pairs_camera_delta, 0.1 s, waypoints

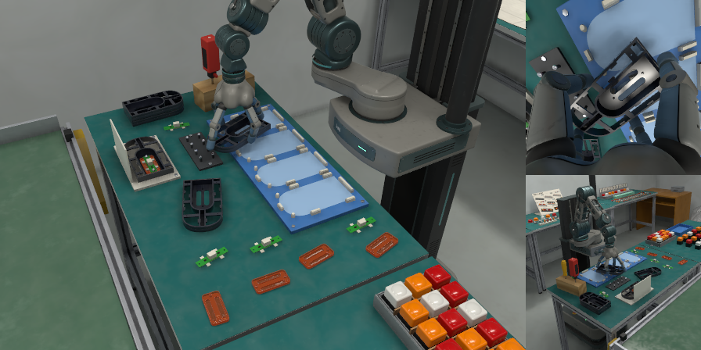R -74 -125 1458, 1 78 62, 75 41 -53, 92, tips 0 -56 157, 100 0 155, 0 55 158, -99 0 155. Base. Camera 1675, -1 -78 -62

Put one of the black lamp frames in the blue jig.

position x=+26 y=-54 z=+68 rotation rx=+0.3 ry=+13.4 rz=+10.4 grip=-15 thumb thumb_x=+0 thumb_y=+14 thumb_z=-2 index index_x=-2 index_y=+0 index_z=+1 middle middle_x=+0 middle_y=-22 middle_z=-4 ring ring_x=+2 ring_y=+0 ring_z=+1 | base forward=+0 left=+0 turn_left=+0.0
